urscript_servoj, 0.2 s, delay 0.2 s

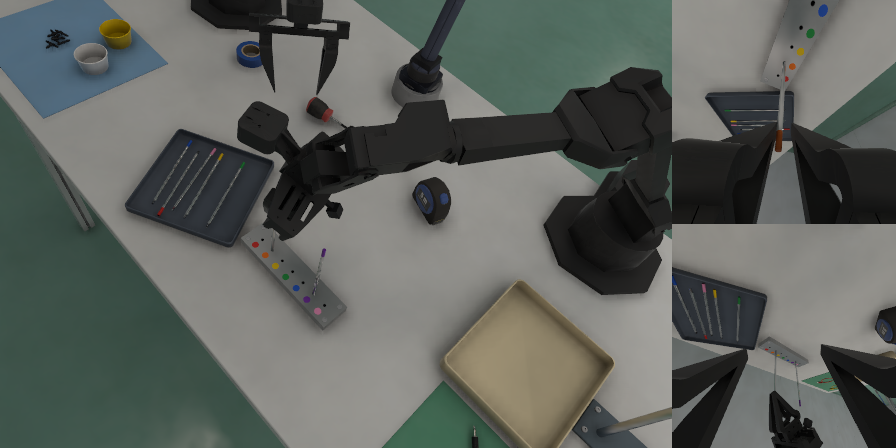R joints 62 3 104 -15 43 28, 312 -77 166, 40 36 -84, -68 73 0, 66. L joints 39 36 56 19 64 -41, 497 45 147, 13 -49 -86, 96 26 0, 13. Camera 785 295 713, -48 -25 -84, -63 77 14
servoj([1.0810, 0.0504, 1.8157, -0.2691, 0.7494, 0.4823]) # right
rq_move(0) # right
servoj([0.6722, 0.6283, 0.9850, 0.3384, 1.1133, -0.7178]) # left
rq_move(206) # left

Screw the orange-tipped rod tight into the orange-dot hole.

servoj([0.8089, 0.5779, 1.1144, -0.1325, 0.9541, 0.3064]) # left
